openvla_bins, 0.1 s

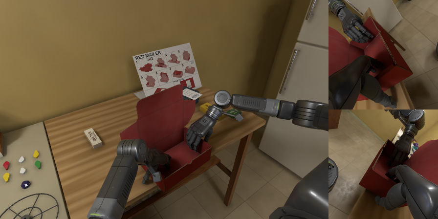R 151 159 855, -10 87 49, -78 23 -58, 35, tips 15 22 124, 21 72 125, 4 72 125, -13 73 122, -27 75 109. L -30 246 766, -12 77 63, -76 33 -55, 96, tips 15 10 124, 20 -104 125, 3 -106 124, -13 -96 121, -28 -96 106. Base. Camera 1496, -2 -82 -57

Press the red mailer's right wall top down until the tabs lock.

128 126 127 128 128 128 96 128 128 128 128 128 128 128 129 128 128 128 128 128 128 128 128 128 128 128 128 128 225 128 128 128 128 128 128 128 128 128 128 128 128 128 128 128 128 128 128
